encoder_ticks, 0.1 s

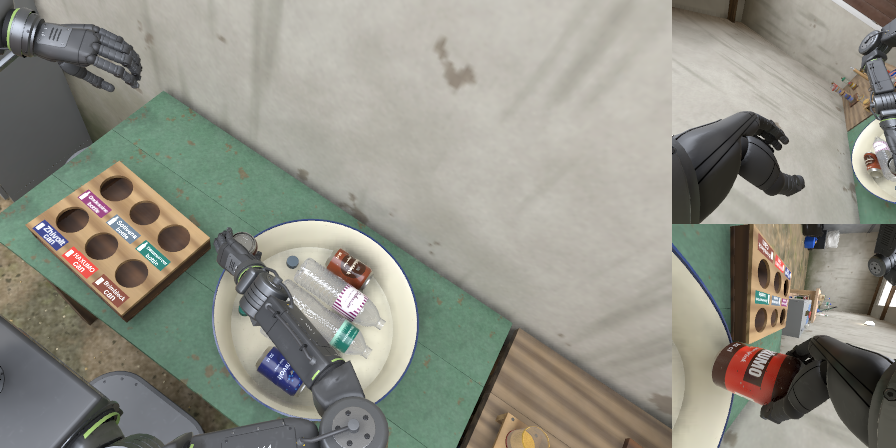R joints 110 52 -123 124 51 -13 -21, 498 -68 191, 75 19 -64, -26 97 -1, 60, tips 13 5 105, 17 81 107, 3 75 105, -10 75 102, -23 76 91. L joints 112 62 -66 104 122 -54 -19, 471 152 539, 43 -44 -79, -26 77 -58, 45, tips 12 -11 104, 18 -68 105, 3 -68 105, -10 -69 102, -23 -70 91. Torso joints 664. Base. Camera 141 -340 1119, 50 14 -86, 54 -82 18
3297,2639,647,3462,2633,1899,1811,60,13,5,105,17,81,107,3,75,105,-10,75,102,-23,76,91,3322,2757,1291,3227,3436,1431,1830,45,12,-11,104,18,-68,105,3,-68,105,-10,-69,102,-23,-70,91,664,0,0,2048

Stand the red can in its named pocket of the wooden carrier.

3251,2549,761,3493,2599,1798,1898,45,13,14,105,17,81,107,3,68,105,-10,75,102,-23,77,91,3322,2757,1292,3227,3436,1431,1830,44,12,-11,105,18,-68,105,3,-68,105,-10,-68,102,-23,-70,91,664,0,0,2048
